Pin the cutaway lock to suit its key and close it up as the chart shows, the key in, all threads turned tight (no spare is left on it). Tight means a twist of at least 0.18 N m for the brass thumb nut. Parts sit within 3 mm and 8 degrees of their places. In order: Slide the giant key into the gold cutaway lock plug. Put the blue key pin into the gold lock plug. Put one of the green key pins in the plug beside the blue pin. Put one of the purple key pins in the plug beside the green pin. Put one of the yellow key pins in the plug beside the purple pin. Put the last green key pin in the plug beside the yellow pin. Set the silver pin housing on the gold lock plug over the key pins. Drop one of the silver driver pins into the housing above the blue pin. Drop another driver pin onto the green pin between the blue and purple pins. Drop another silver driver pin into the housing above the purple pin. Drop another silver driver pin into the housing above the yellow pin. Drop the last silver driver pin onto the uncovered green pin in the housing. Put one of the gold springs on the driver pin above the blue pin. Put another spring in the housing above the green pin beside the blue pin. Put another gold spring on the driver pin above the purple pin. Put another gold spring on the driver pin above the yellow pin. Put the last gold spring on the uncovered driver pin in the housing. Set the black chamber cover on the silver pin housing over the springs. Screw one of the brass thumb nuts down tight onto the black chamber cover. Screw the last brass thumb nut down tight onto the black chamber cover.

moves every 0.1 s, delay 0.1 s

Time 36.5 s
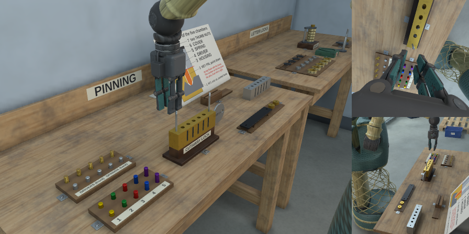C527 R490593443500600500577500436027e554473363

R469520463e496501508
R469525463e494502515
R471530467e488505515
R475536472e482508518
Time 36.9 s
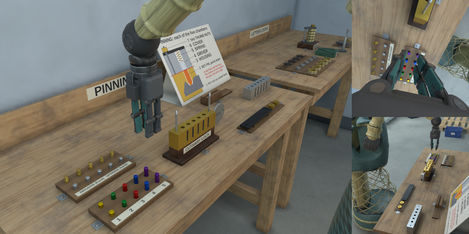C527 R477602427500600500577500436027e552474365

R481540478e480509521
R488540486e478511518
R494535493
R498524497
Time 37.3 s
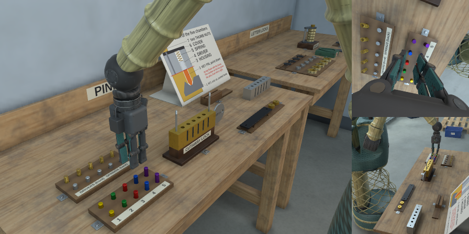C527 R468619417500600500577500436027e542478371

R500513499
R500505500
R500501500
hold
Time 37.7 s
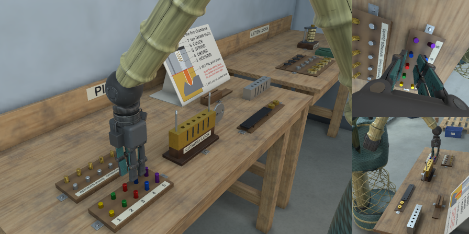C527 R468626416500600500577500436027e538481374

hold
R500505499500500500497
R500510499
R500512500
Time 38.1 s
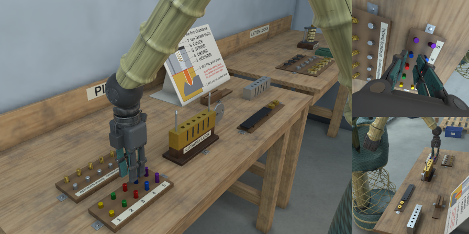C527 R468627416500600500577500436024e538481374

R500511500
R501508499
R500505499
hold
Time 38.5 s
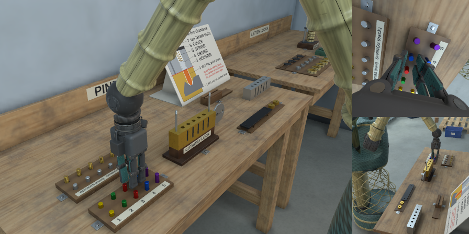C527 R468632416500600500577500436024e535483376

hold
R500499500500500500484
hold
R500500500
hold
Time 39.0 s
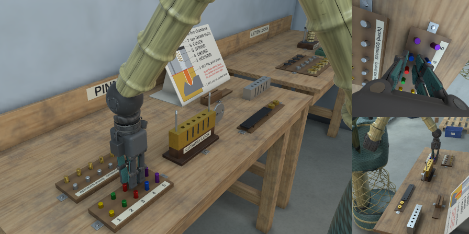C527 R468632416500600500577500436021e535483376

R501498500
R501488500
R500475500500500500497e513492488
R501460500500500500504
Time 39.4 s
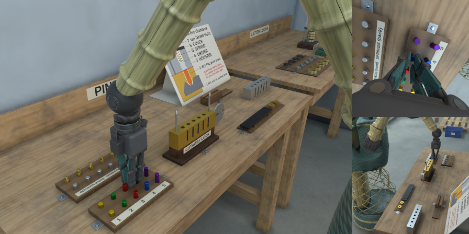C527 R468630416500600500577500436011e536482376

R502451502
R508450510
R515453519e531485498
R522460527
